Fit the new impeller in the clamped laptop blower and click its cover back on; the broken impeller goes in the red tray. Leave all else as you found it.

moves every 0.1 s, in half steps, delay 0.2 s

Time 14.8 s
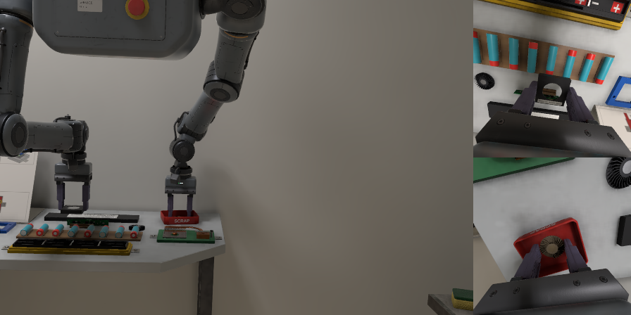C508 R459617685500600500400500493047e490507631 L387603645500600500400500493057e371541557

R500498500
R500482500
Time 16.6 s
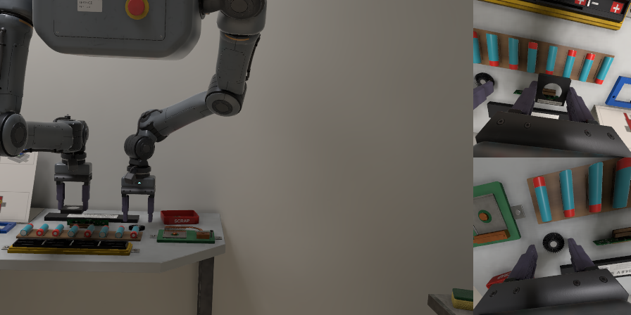C508 R431613657500600500400500493061e492516624 L387603645500600500400500493057e371541557

hold
hold
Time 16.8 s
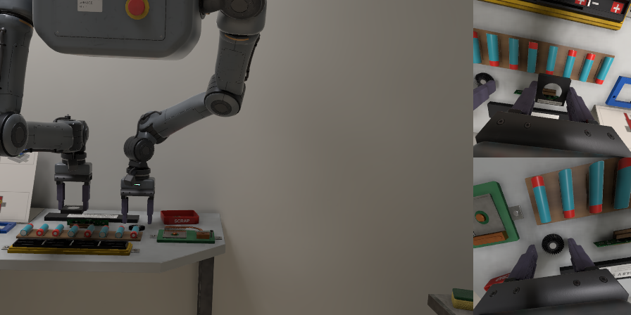C508 R430614657500600500400500493061e491516624 L387603645500600500400500493057e371541557

hold
R500510503
R499520504
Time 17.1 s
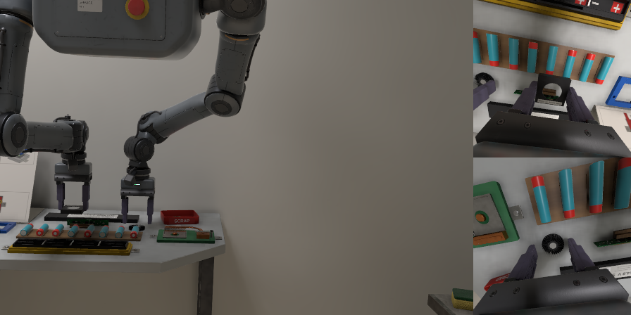C508 R431614657500600500400500493061e491516624 L387603645500600500400500493057e371541557

R499520502
R497516500
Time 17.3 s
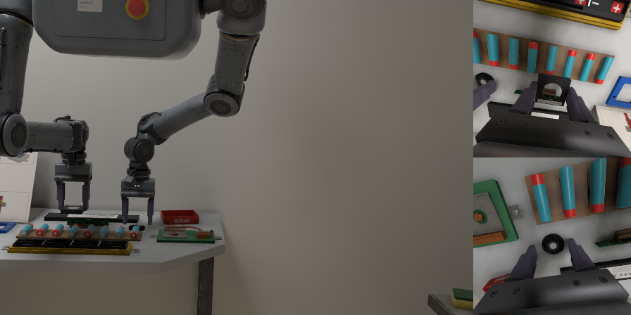C508 R431616657500600500400500493061e491516624 L387603645500600500400500493057e371541557

hold
R499502502
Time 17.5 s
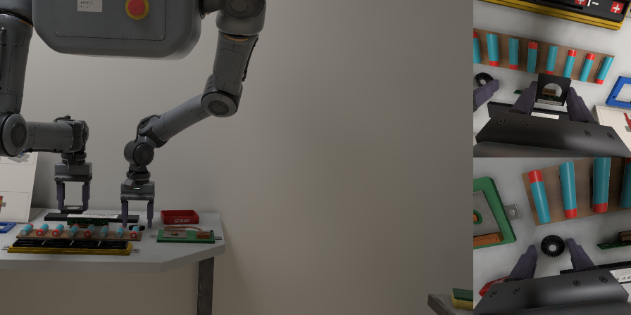C508 R430618658500600500400500493061e489516623 L387603645500600500400500493057e371541557

hold
hold
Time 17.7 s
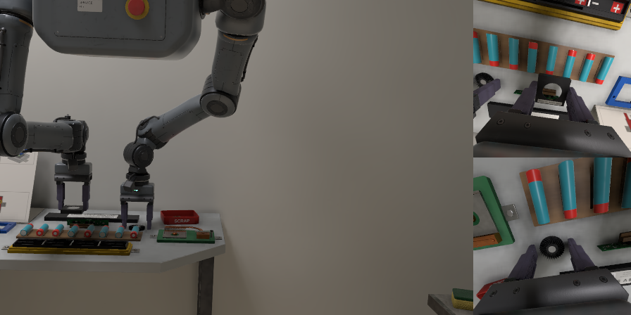C508 R430618657500600500400500493061e488516623 L387603645500600500400500493057e371541557

R500500500500500500482
hold
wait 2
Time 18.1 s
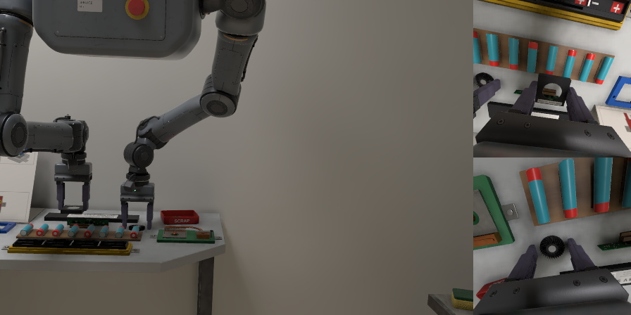C508 R430618658500600500400500493061e488516623 L387603645500600500400500493057e371541557

hold
hold
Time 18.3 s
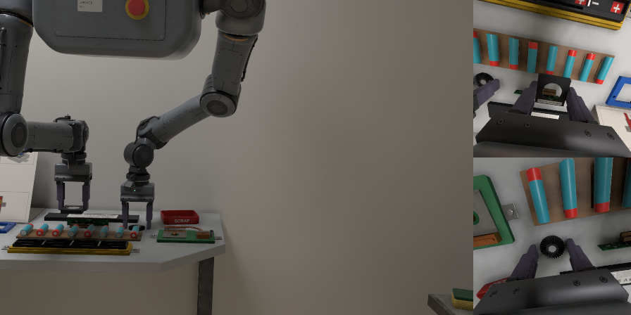C508 R430618658500600500400500493050e488516623 L387603645500600500400500493057e371541557

R500498500
R500484500
R503468497
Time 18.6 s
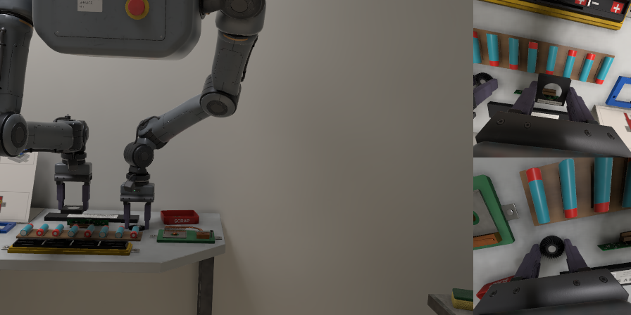C508 R430618658500600500400500493047e488516623 L387603645500600500400500493057e371541557

R516458490e536494510
R534454481e556496508
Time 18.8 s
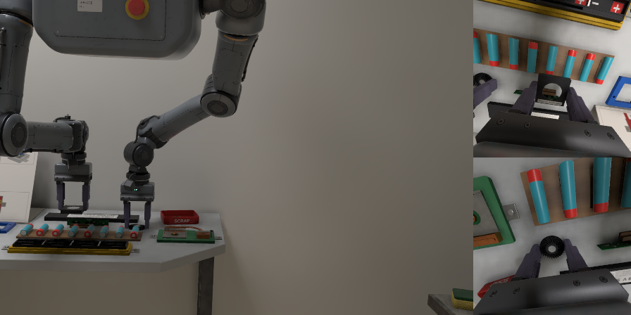C508 R430617658500600500400500493047e489516623 L387603644500600500400500493057e371541557

R555464468e575506498
R570478457e587510487
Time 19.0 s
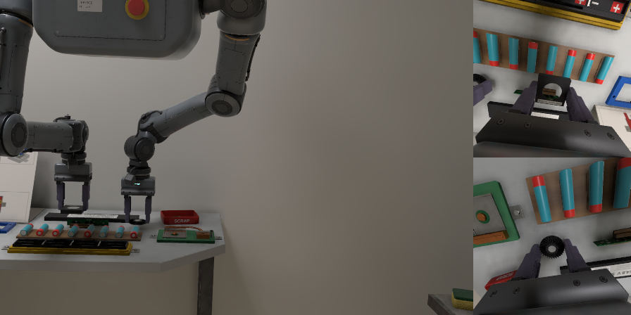C508 R432612657500600501400500493047e493516624 L386603645500600500400500493057e372540557

R576492454
R570500457
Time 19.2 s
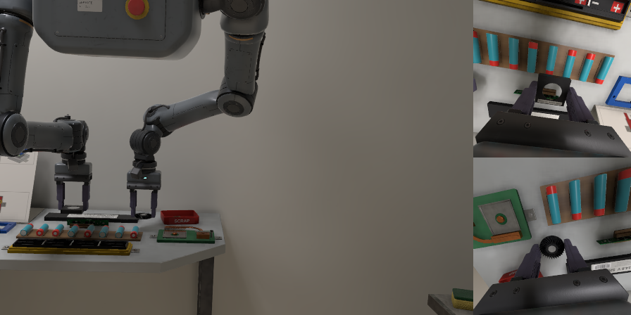C508 R437608653500600501400500493047e502516624 L387603645500600500400500493057e372541557

R562506463
R553510469
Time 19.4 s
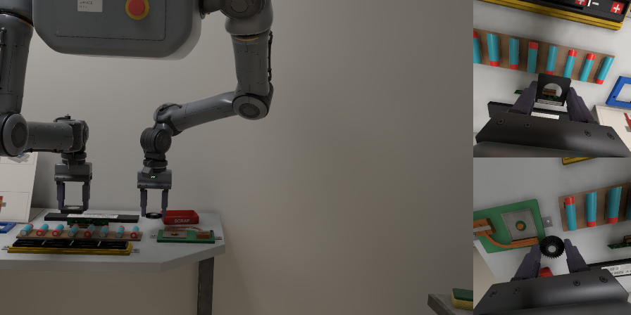C508 R446606648500600501400500493047e512517621 L387603645500600500400500493057e372541557

R542516475
R531520482
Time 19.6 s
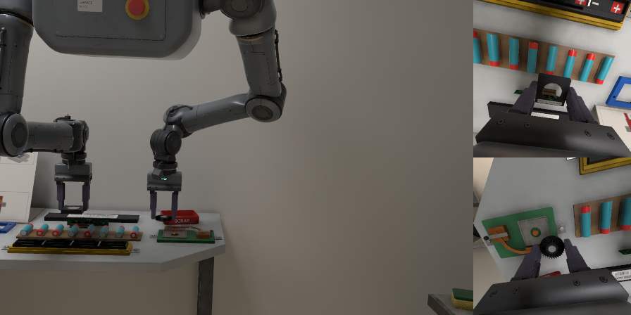C508 R453607644500600501400500493047e519518618 L387603644500600500400500493057e372541557

R517522489
R507520495
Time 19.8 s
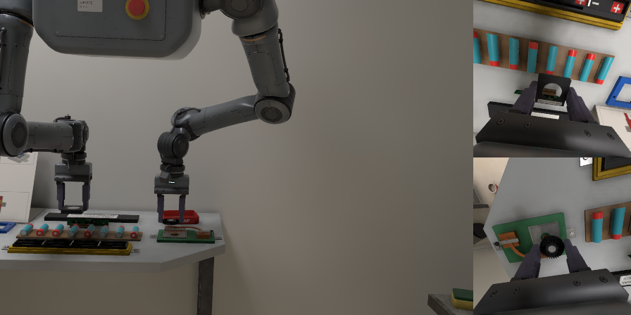C508 R458609641500600500400500493047e524519616 L387603644500600500400500493057e372541557

R500512500
hold
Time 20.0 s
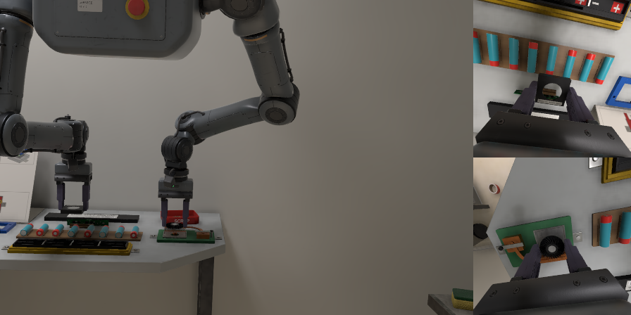C508 R460611639500600500400500493047e526519614 L387603645500600500400500493057e371541557

hold
hold
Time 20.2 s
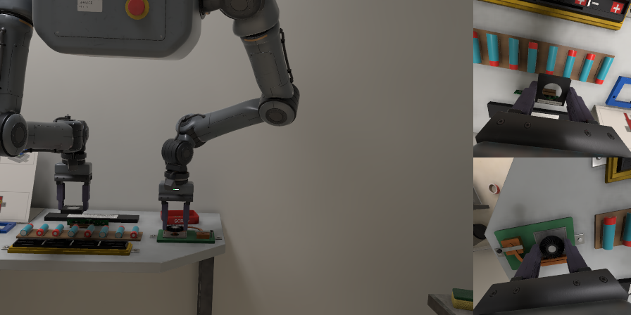C508 R460613639500600500400500493047e526520614 L387603645500600500400500493057e371541557

R502506501
R500512503
R500512500
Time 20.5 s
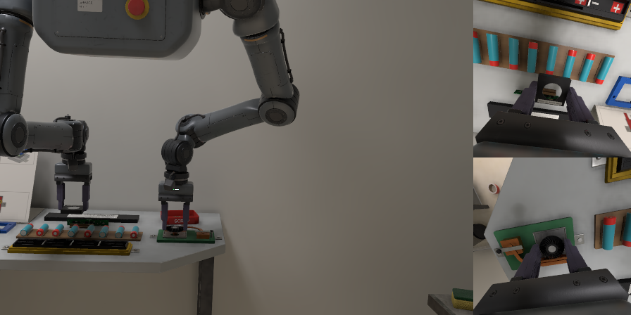C508 R460613639500600500400500493047e526520614 L387603645500600500400500493057e371541557

R500508500
R500506500
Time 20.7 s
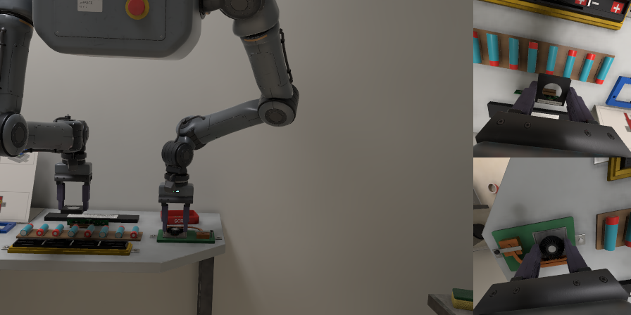C508 R460614640500600500400500493047e526520614 L387603645500600500400500493057e371541557

R498506499
R498506499
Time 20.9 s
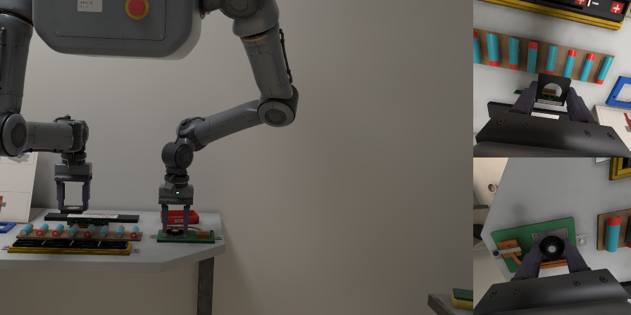C508 R460615640500600500400500493047e525520613 L387603644500600500400500493057e371541557

R500504500
hold
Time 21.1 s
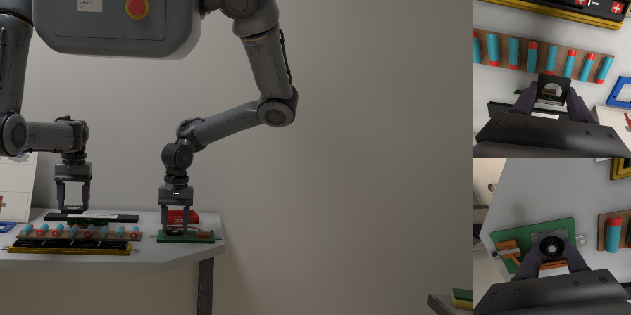C508 R460616640500600500400500493047e525520613 L387603645500600500400500493057e371541557

hold
R500500500
hold
hold
hold
R500500500500500500514
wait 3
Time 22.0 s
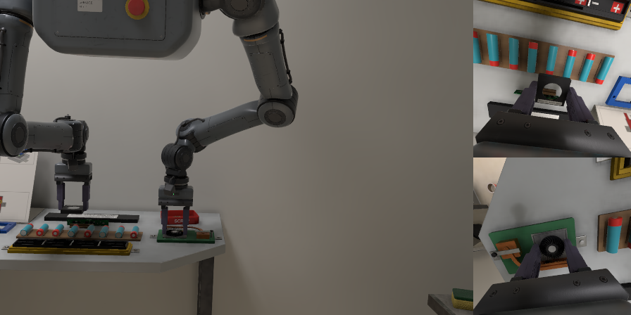C508 R460616640500600500400500493047e525520613 L387603645500600500400500493057e371541557

hold
hold
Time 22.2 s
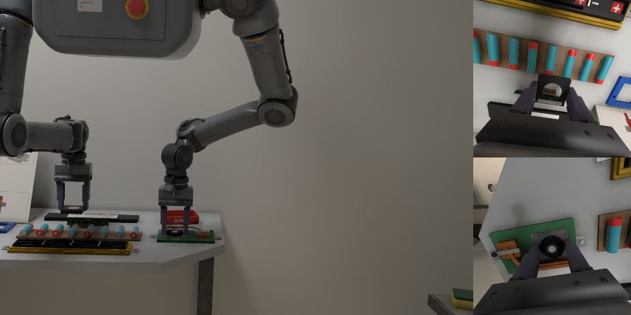C508 R460616640500600500400500493058e525520613 L387603645500600500400500493057e371541557

R500494500 L508500499
R500476500 L525500498
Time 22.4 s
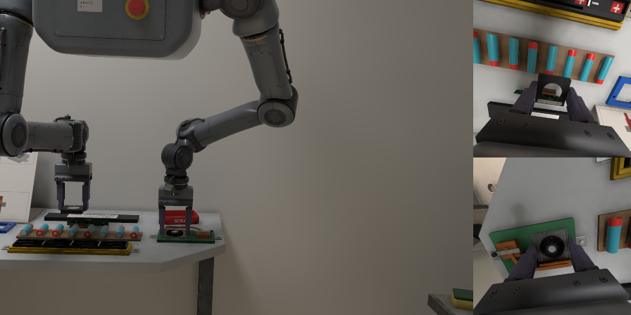C508 R460616640500600500400500493061e525520613 L387603645500600500400500493057e371541557

R508458499 L545500496
R528444498 L566500496
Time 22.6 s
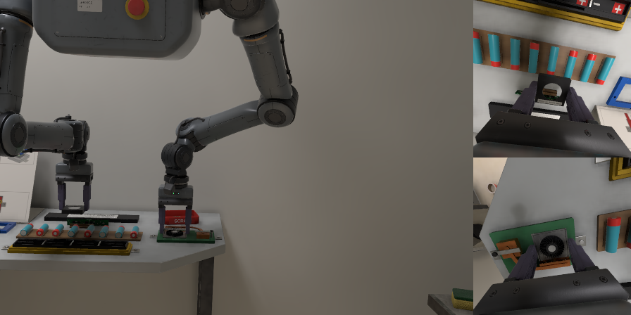C508 R460615639500600500400500493061e525520613 L388603644500600500400500493057e371541557

R555444494e555462510 L586500494
R583462489e577454499 L599500494
